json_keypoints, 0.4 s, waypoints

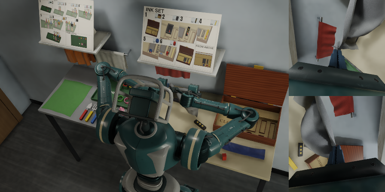R 459 -100 286, 81 0 -58, 58 0 81, 2. L 458 77 285, 81 -1 -59, -59 0 -81, 3. Base. Camera -568 -419 1512, 56 36 -75, 39 -91 -15
{"right": {"points": [361.4, -99.9, 355.8, 452.3, -99.7, 276.8, 465.1, -99.7, 294.5]}, "left": {"points": [361.3, 78.2, 355.9, 451.6, 77.4, 276.1, 465.0, 77.4, 294.5]}, "base": [0.0, 0.0, 0.000]}

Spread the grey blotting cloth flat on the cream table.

{"right": {"points": [361.4, -99.9, 355.7, 452.9, -99.7, 277.5, 464.6, -99.7, 293.8]}, "left": {"points": [361.2, 78.2, 355.9, 451.1, 77.4, 275.3, 465.5, 77.4, 295.2]}, "base": [0.1, 0.0, 0.000]}
